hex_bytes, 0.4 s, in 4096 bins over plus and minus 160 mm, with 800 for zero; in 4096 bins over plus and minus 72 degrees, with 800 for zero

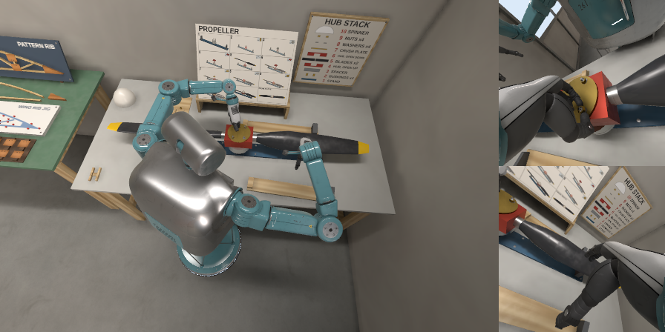R 268 906 549, 0 100 0, 31 0 95, 96, tips 15 -22 118, 21 115 118, 4 117 120. L -39 1031 794, 0 100 1, -41 -1 91, 9, tips 17 -30 106, 19 -62 107, 7 -44 66. Base. Camera 1199, 4 88 47, 100 -4 0

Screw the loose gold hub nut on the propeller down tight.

8008008008008008000008008008008008008008008008007FB8238047F9809341EAA8008008008008008007F3802840800800800
